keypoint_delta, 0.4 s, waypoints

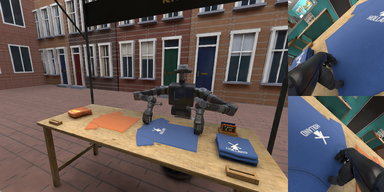R 50 528 1184, 0 100 1, -43 0 -90, 60, tips 15 9 124, 21 84 126, 4 84 125, -12 85 122, -28 87 109. L 433 528 1003, 0 100 0, 42 0 91, 60, tips 15 -10 125, 21 -84 125, 4 -84 125, -12 -85 122, -28 -87 110. Base. Camera 545, 0 22 98, 100 0 0

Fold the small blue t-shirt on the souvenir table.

R501505501502500503498500495t500500500i500500500m500501500r500500500l500499500 L500505501502501504498501495t500501500i500500500r500500500 B500500500
